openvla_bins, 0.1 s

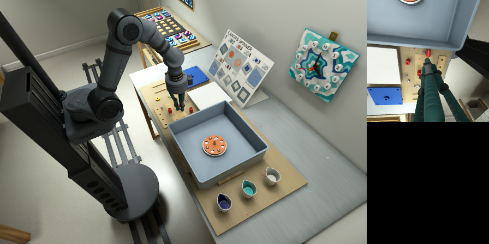R -16 -74 1061, 8 63 77, -26 76 -59, 15. Base. Camera 1737, -9 -63 -77

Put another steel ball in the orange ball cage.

142 135 117 128 129 129 18 128 128 128
